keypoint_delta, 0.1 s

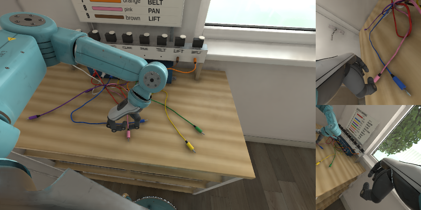R 401 191 104, -15 96 23, -26 -27 93, 10, tips 17 29 106, 18 65 107, 6 44 74. L -108 413 206, 4 96 -28, 99 0 14, 10, tips 18 -30 106, 18 -65 108, 6 -44 74. Base. Camera 446, 0 79 61, 100 0 0

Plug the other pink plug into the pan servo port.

R500500500501501496499499504t500500500i500500500m500500500 L500522500504500500495500500t501500501i500500500m500500500 B500500500
